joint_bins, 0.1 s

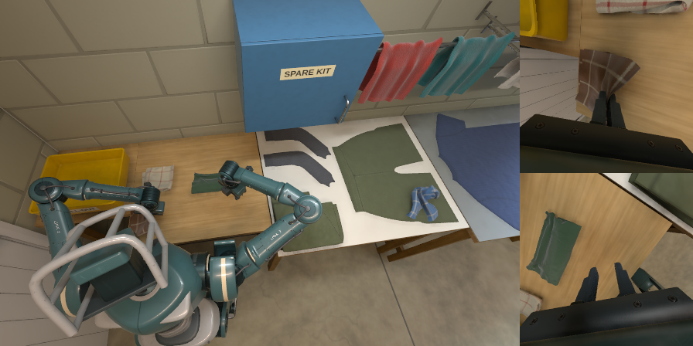R joints 131 59 -121 124 -70 84 -76, 365 -240 154, 1 0 -100, -71 -70 -1, 30. L joints 110 25 -112 123 99 -93 92, 330 144 73, 1 39 -92, -1 -92 -39, 4. Torso joints 323. Base. Camera -53 -295 1080, 48 -6 -87, -9 -100 2

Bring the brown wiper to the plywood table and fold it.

128 128 128 128 128 128 128 70 124 114 125 119 129 123 133 14 128 128 128 128
